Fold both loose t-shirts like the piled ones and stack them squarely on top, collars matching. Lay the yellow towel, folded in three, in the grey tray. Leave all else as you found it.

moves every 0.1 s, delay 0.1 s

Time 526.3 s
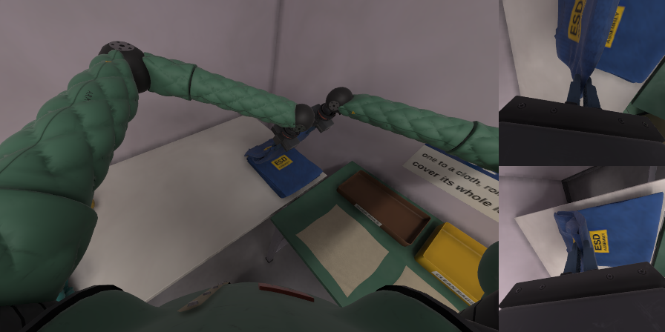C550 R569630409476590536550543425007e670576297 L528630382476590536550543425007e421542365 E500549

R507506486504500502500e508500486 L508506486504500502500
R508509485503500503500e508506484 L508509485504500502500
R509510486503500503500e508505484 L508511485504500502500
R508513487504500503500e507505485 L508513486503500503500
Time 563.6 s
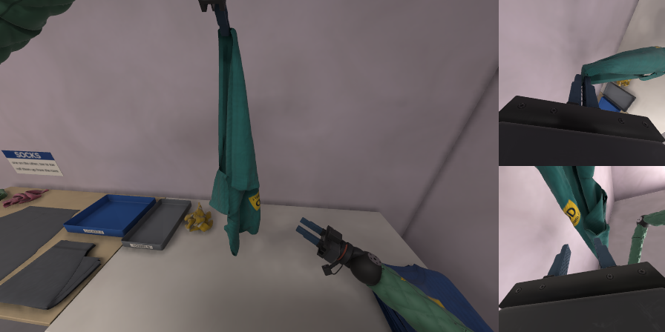C527 R542612355422469555449481416045e658654225 L485475381510562577491578438004e367494329 E506526

R493491490498499517500
R494491490498499517500
R494492490498499517500
R496492490498498516500
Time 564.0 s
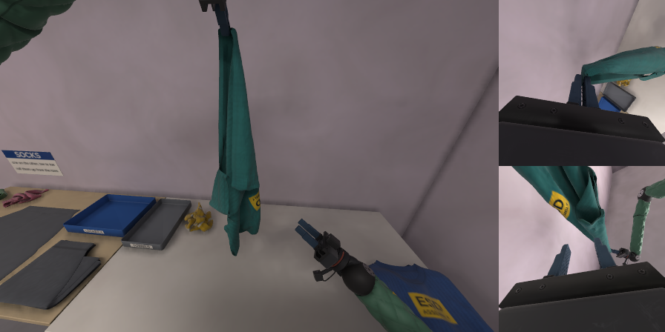C527 R539608351432451555458465416045e639671217 L485474381510562577491578438004e367494329 E506526

R497492489498498516500
R500500499500500500500
hold
hold
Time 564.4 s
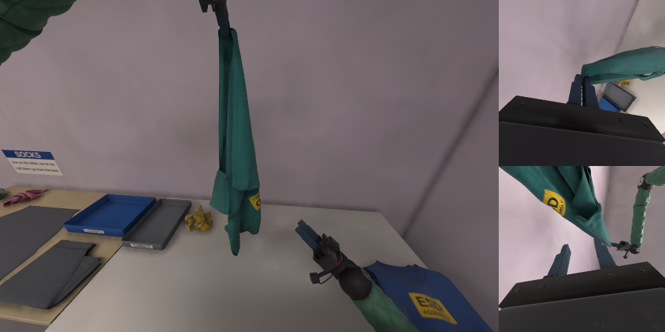C527 R540608350432451555458465416045e637674216 L485475382510562577491578438004e367494329 E506526

hold
hold
hold
Re505497506
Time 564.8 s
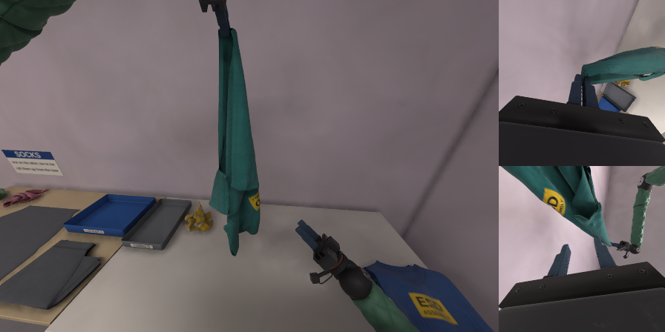C527 R540608350432451555458465416045e637673216 L485475381510562577491578438004e367494329 E506526

Re508494507
Re510492508
hold
hold
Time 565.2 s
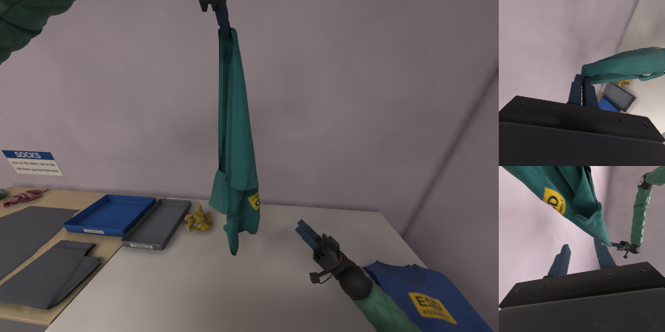C527 R539608350433450555458465416045e640671217 L485474382510562577491578438004e367494329 E506526

R499499499
hold
hold
hold
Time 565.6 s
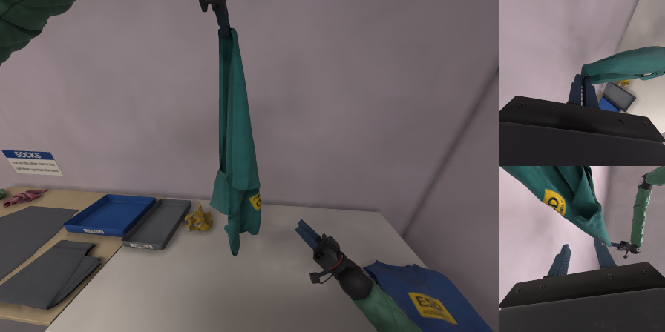C527 R540608350432450555458465416045e640671217 L485475382510562577491578438004e367494329 E506526

hold
hold
hold
hold
Re505496507
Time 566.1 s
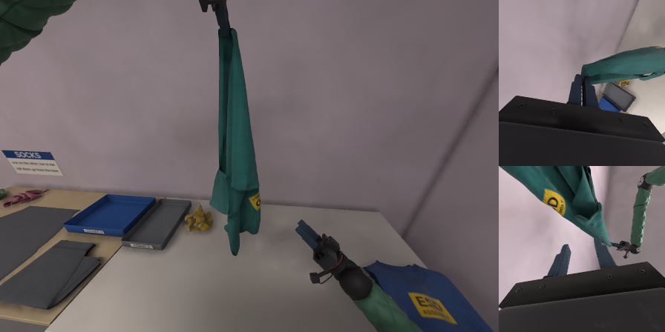C527 R540608350432450555458465416045e640671217 L485475382510562577491578438004e367494329 E506526

Re512491509
Re515488511
Re515487511
Re515487511
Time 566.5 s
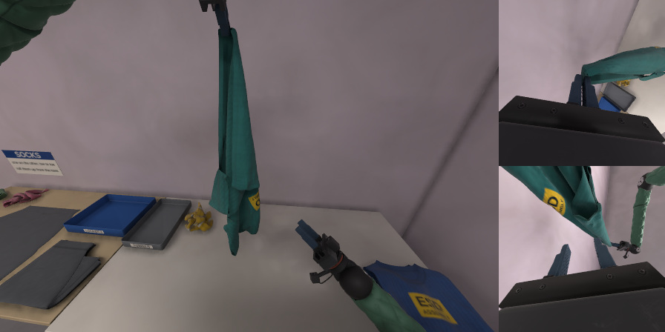C527 R539608350432450555458465416045e645667220 L485474382510562577491578438004e367494329 E506526

Re514486511
Re514486511
R499498499e514486512
Re514486512
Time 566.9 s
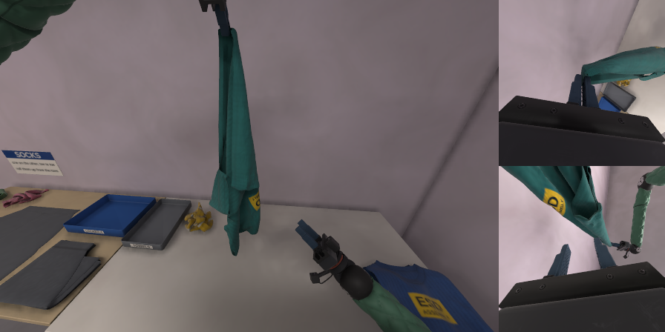C527 R539608350433450555458465416045e651661222 L485474382510562577491578438004e367494329 E506526

Re514485512
Re514484513
Re515484513
Re515483514
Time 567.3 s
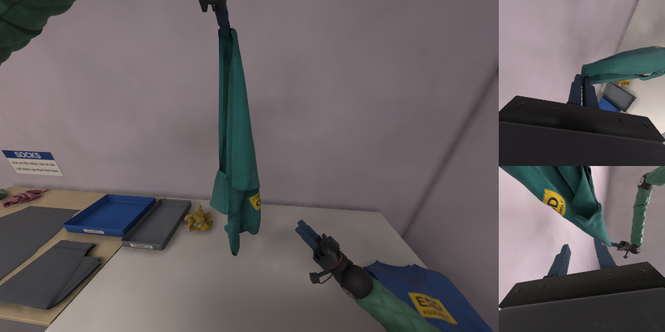C527 R539608350433450555458465416045e657655226 L485475382510562577491578438004e367494329 E506526

Re515481515
Re515480515
Re515479516
Re515478517
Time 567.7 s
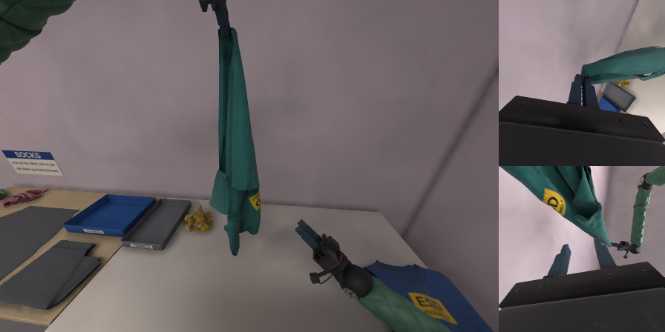C527 R539608350433450555458465416045e664646230 L485474381510562577491578438004e367494329 E506526

Re515476518
Re515475519
Re514474520
Re513474521
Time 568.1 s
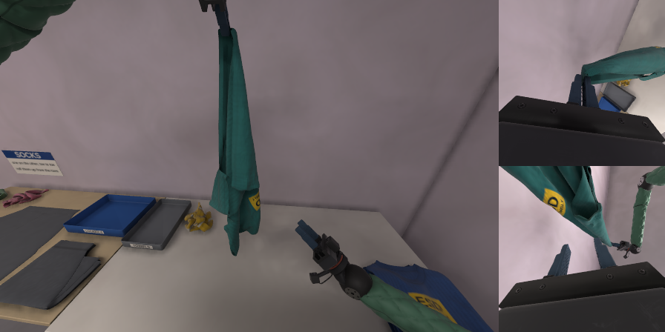C527 R539608350433450555458465416045e670636236 L485475381510562577491578438004e367494329 E506526

Re512473521
Re511473521
Re510473521
Re509474521
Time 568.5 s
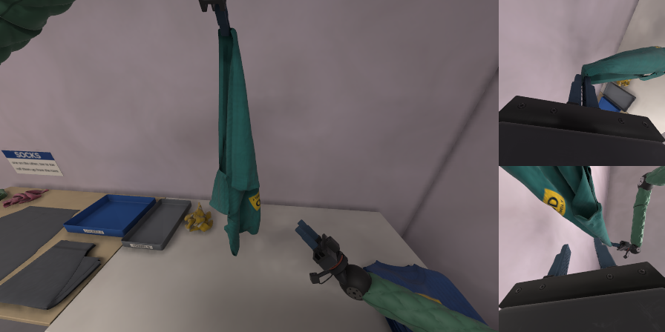C527 R539608350433450555458465416045e675625243 L485475381510562577491578438004e366494329 E506526

Re508475521
Re506475521
Re505476520
Re504475520
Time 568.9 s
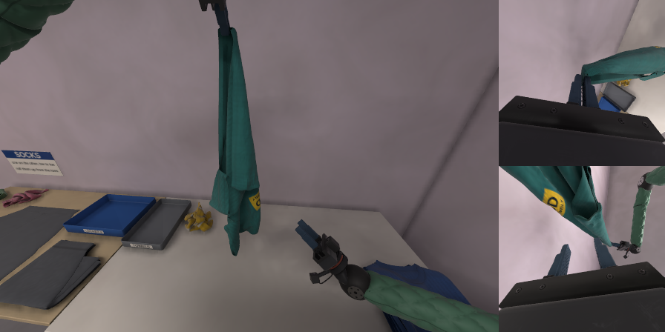C527 R539608350433450555458465416045e679614250 L485475381510562577491578438004e366494329 E506526

Re503481517
hold
hold
hold
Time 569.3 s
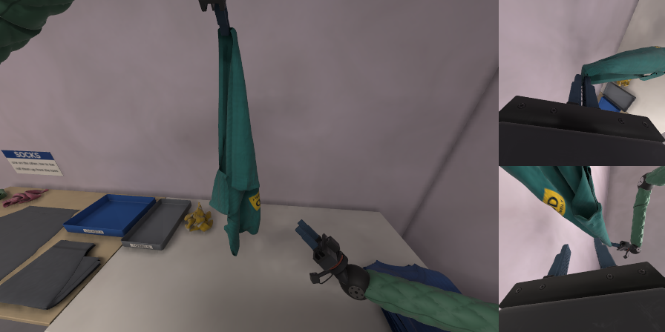C527 R539608350432450555458465416045e680608254 L485474381510562577491578438004e366494329 E506526

hold
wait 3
R499497499 L498496498
R499492499e499493504 L498492498e502495504
R499485499e499486504 L499485498e502488504
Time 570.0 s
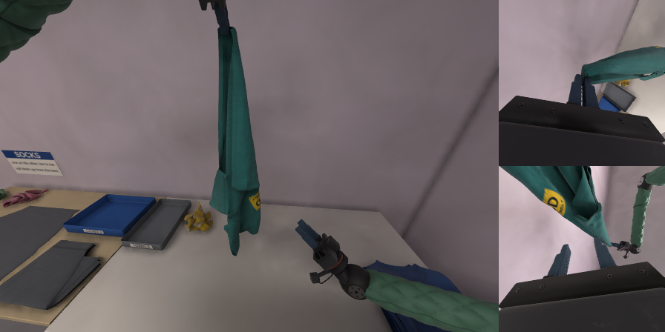C527 R539608350433450555458465416045e680609254 L485474381510562577491578438004e366495329 E506526

R498479498e498481504 L499479498e502482504
R498475498e499480503 L498474498e503480504
R499470499e499478503 L498470498e504478504
R499471499e499478503 L498471498e504479504
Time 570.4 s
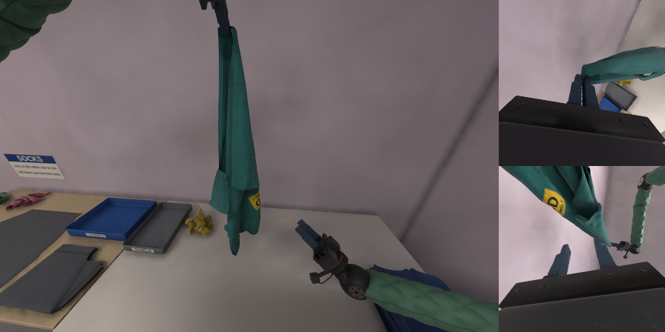C527 R539606350433450555458465416045e680609254 L485473381510563577491578438004e367495329 E506526

R499474499e499478503 L498474498e503480504
R498477499e498479503 L498477499e502481504
R498478499e498479503 L498477499e502480503
R498478498e498479503 L498477498e502480503
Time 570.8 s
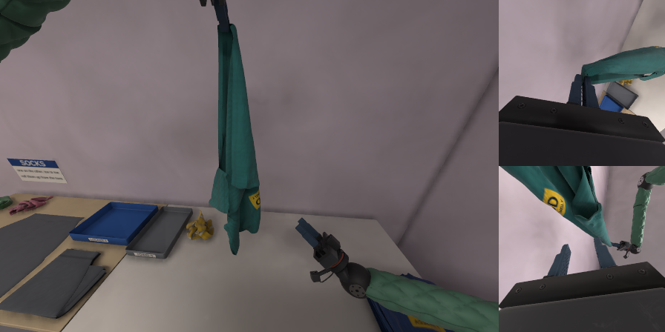C527 R539607350432451555458465416045e680609254 L485473381510562577491578438004e367495329 E506526

R499475498e499478503 L498475498e503479503
R499477498e499480503 L499477498e502481504
R499476499e498480504 L499476498e503481504
R498479499e498481504 L498478498e502482504
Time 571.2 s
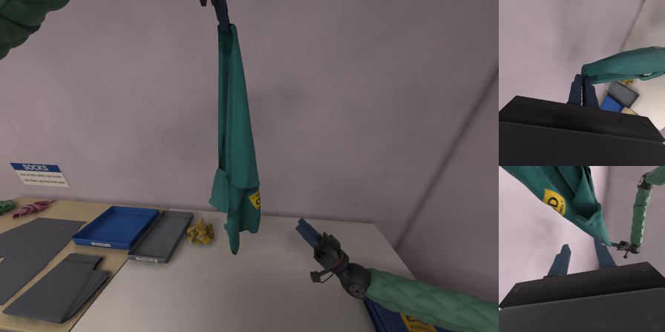C527 R539606350433450555458465416045e680607254 L485473381510562577491578438004e367493329 E506526

R498477499e498480504 L498477498e502481504
R498477499e498479503 L498477498e502481504
R499477499e498479503 L498477498e502481504
R499481498e498480504 L498480498e501482504
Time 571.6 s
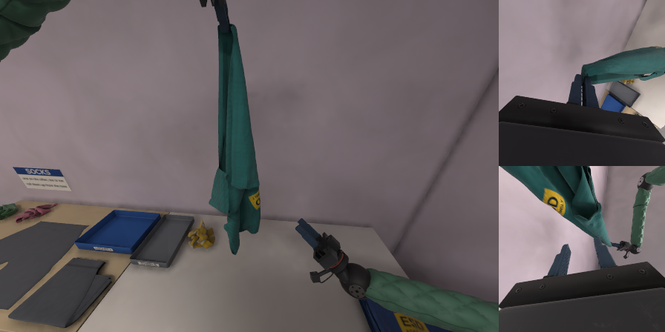C527 R539607350432450555458465416045e680608253 L485473381510562577491578438004e367494329 E506526

R499486498e498484504 L498486498e501486504
R498492499 L498492499e501494504
hold
L498498499
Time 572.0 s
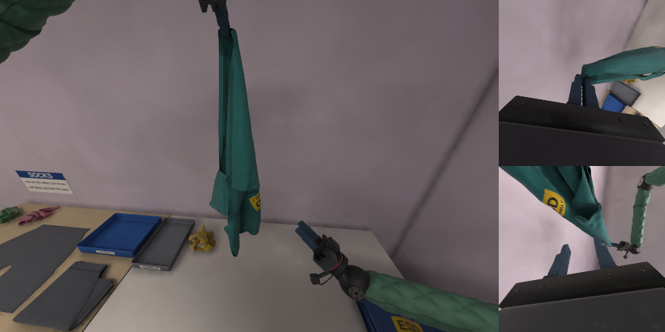C527 R539608350432450555458465416045e680608254 L485475381510562577491578438004e366494329 E506526

hold
hold
hold
hold
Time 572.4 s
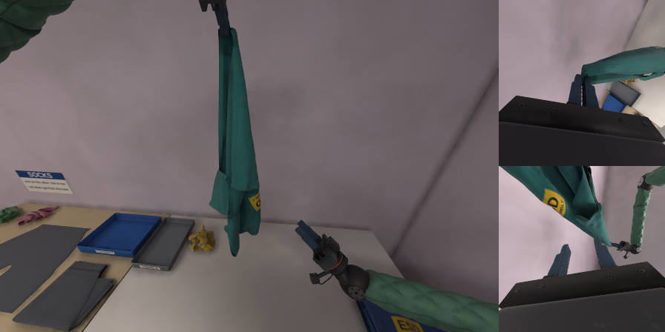C527 R539608350432450555458465416045e680608254 L485475381510562577491578438004e366494328 E506526

hold
hold
R499498499
hold
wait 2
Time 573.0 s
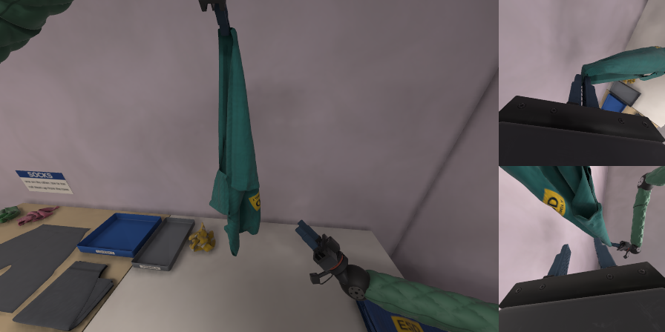C527 R539608350432450555458465416045e680608254 L485475381510562577491578438004e366494329 E506526

hold
R495498498495496504500
R491497497489492508500
R488497496486490511500
R488497496486490511500
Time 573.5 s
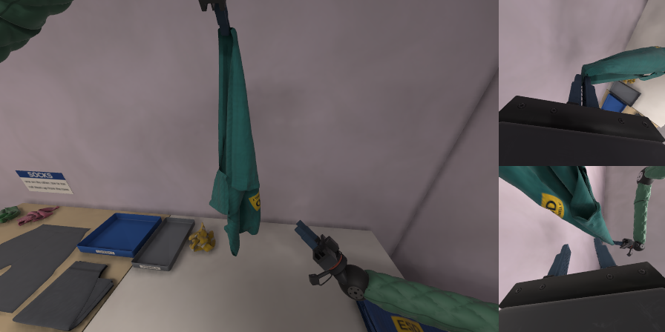C527 R537608349433450555469451418045e679609255 L485474381510562577491578438004e366494329 E506526

R489497496486490510500
R490497496487490510500
R489497496487490510500e495502512
R489497496486490510500e494503512
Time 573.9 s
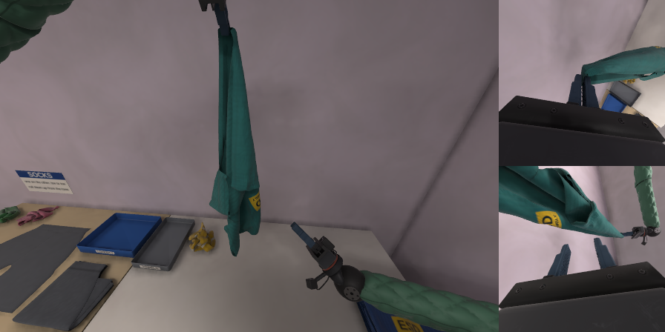C527 R533607348432450554490433426045e678610258 L485475381510562577491578438004e366494329 E506526

R489497497486490511500e495503512
R489497497487491510500
R489497497487490510500
R489497496486490510500
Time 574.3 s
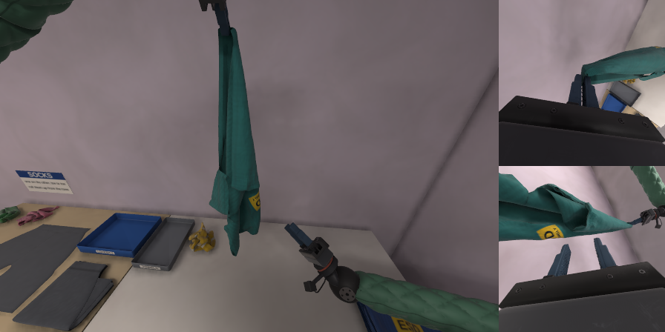C527 R529606348433450555508421439045e676612261 L485475381510562577491578438004e366494329 E506526

R489497496486490510500
R489497496486490511500
R489497496487490511500
R489497496487491510500
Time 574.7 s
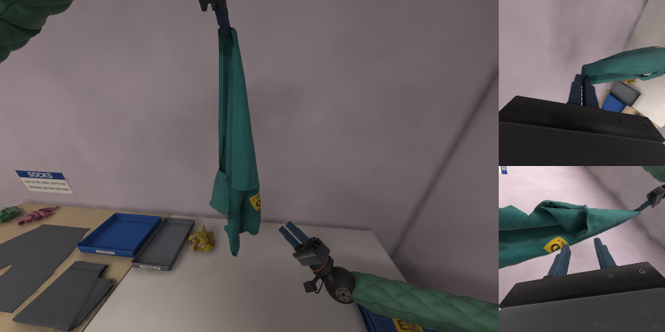C527 R525606347433450554532414461045e675614264 L485475381510562577491578438004e367494329 E506526

R490497497487491510500e495502512
R490497497487490510500
R490496497489490511500
R490496497490490512500
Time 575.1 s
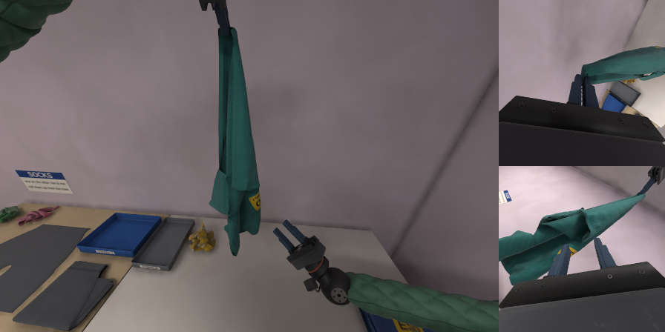C527 R521604346433449554550415482045e673615268 L485474381510562577491578438004e367494328 E506526

R490496497491490513500
R490496497491490513500
R490496497492490513500
R491496497492490512500
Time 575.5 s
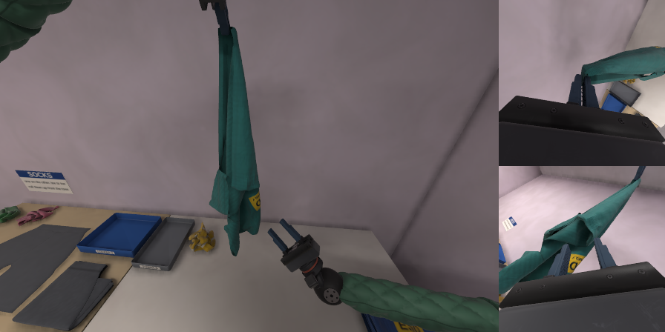C527 R518604345435444552565424499045e669619272 L485474381510562577491578438004e367494328 E506526

R494497498495494507500
R498498498498498503500
hold
hold
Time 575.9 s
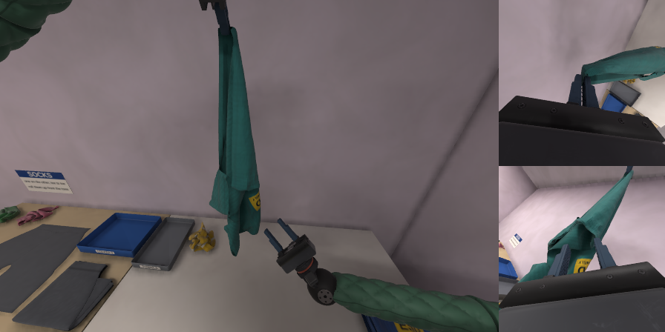C527 R517603345437441550571430508045e668620273 L485474381510562577491578438004e367494328 E506526

R496498499497496505500e495500510
R493497499494491510500
R490497498492489513500
R490497498492490513500
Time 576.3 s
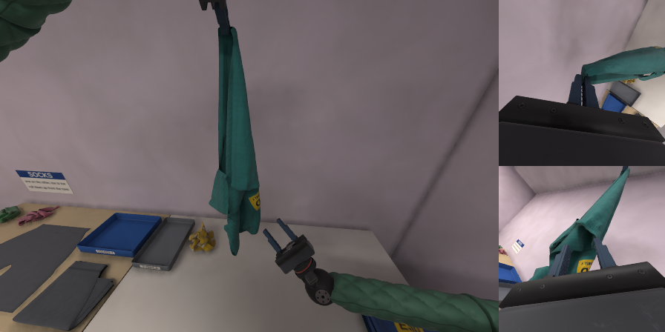C527 R515603345439438549577438518045e665622277 L485474381510562577491578438004e367494329 E506526

R490496497492490513500
R492496497491490513500
R492496497491490513500 L499498497
R492496497491490513500e487508513
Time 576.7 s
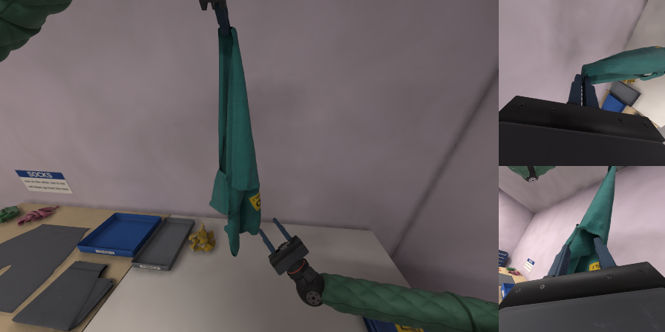C527 R512602344444432548583457536045e661627280 L485474381510562577491578438004e367494328 E506526

R492496498492490513500
R491497498492490513500
R492497498491490513500
R492496498491490513500
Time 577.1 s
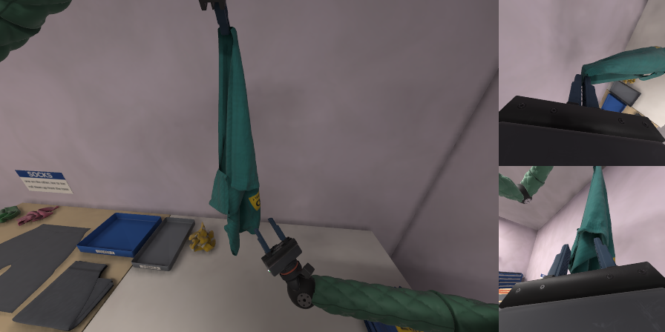C527 R508600344452427549582482554045e655631284 L485474381510562577491578438004e367494328 E506526

R492496498492490513500
R492497498492489513500
R492497498492490513500e486508510
R492497498491490513500
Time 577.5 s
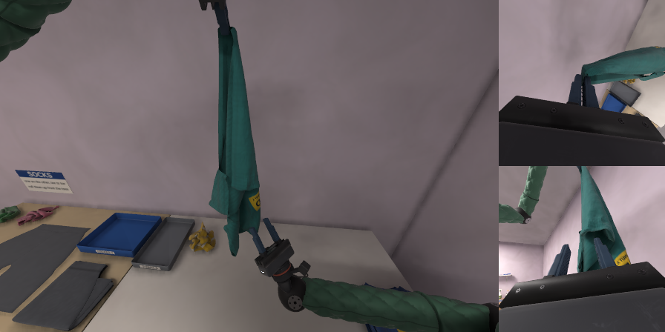C527 R505600344457425550576501565045e650636288 L485474381510562577491578438004e367494328 E506526

R492497498491490513500
R493497498491490513500
R492497498492490513500
R492497498492489513500
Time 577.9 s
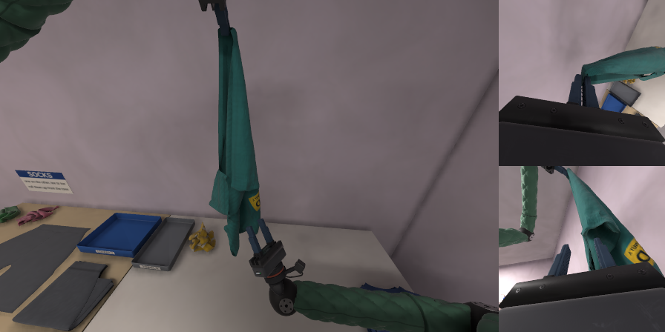C527 R502599344464424554563523574045e644641290 L485475381510562577491578438004e367494328 E506526

R493497498491490513500
R493497498491490513500e486508507
R492498498491490513500
R493498499493491512500
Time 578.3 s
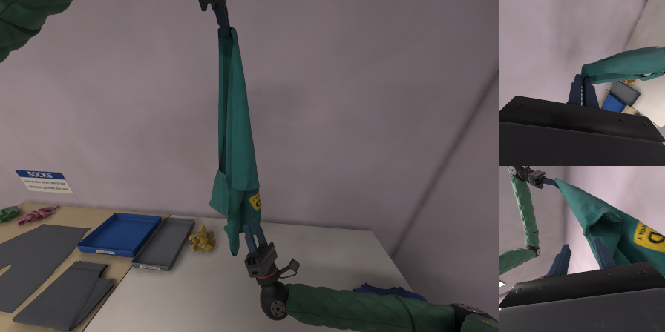C527 R499598344471425559543545578045e638646292 L485475381510562577491578438004e367494328 E506526

R496498499495494508500
hold
R501498498
R501499498
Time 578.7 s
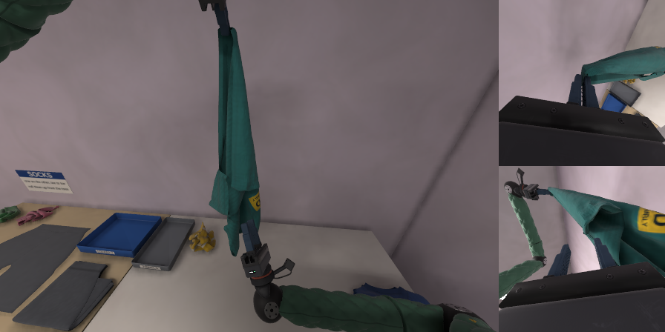C527 R497598344473425561535552578045e636648292 L485475381510562577491578438004e367494328 E506526

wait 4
R501499498
hold
hold
hold
R498491509
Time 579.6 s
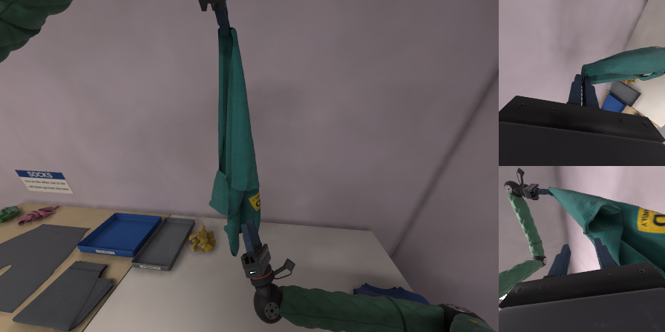C527 R497598344473425561535552578045e636648292 L485475381510562577491578438004e367494328 E506526

R494483518
R492479523e491489521
R491480523e491488521
R492480523e492488520
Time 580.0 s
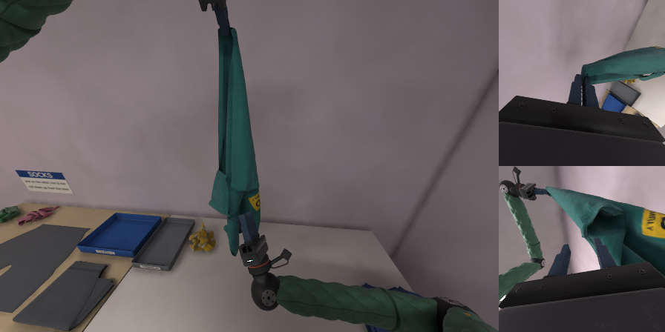C527 R495591353473425561535551578045e632644299 L485475381510562577491578438004e367494328 E506526

R493479521499499500500
R495482514
R497483508
R498484504
